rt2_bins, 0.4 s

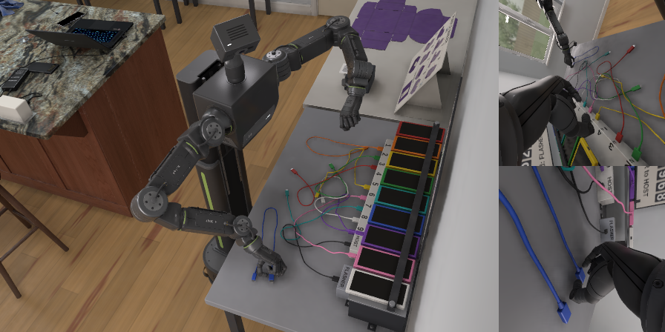R 411 -388 2, 28 -48 -83, 86 51 0, 15, tips 14 20 91, 14 59 91, 5 36 63, -9 34 55, -18 33 50. L 401 180 196, 34 -6 -94, 18 98 0, 15, tips 14 -20 91, 14 -59 92, 6 -37 62, -8 -34 56, -17 -33 50. Base. Camera 957 -1023 1370, -47 53 -71, 81 57 -11

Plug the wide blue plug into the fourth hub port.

0 128 128 128 128 128 128 220 128 131 128 128 125 129 128 128 128 128 128 128 128 128 128 128 128 128 128 128 128 207 128 128 128 128 128 128 128 128 128 128 128 128 128 128 128 128 128 128
